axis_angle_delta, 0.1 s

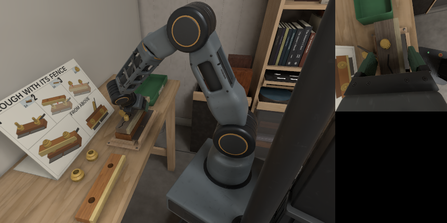R 492 -40 100, 22 -62 -75, -94 -35 1, 76. Base. Camera -30 461 580, 47 -66 -59, -82 -57 -2

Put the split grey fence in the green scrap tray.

position: 0.0 0.0 0.0; gripper: 4.0
